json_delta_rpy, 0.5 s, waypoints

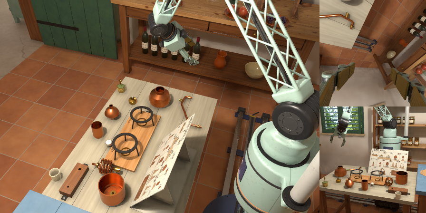R 516 -521 332, -44 -56 -70, 39 -82 41, 111. Camera 281 789 1195, 22 -68 -70, -94 -33 3

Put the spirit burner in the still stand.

{"arm": {"position": {"x": 92.1, "y": 48.1, "z": -73.3}, "rotation": {"roll": 11.4, "pitch": -13.5, "yaw": -17.1}, "grip": 0.53}}
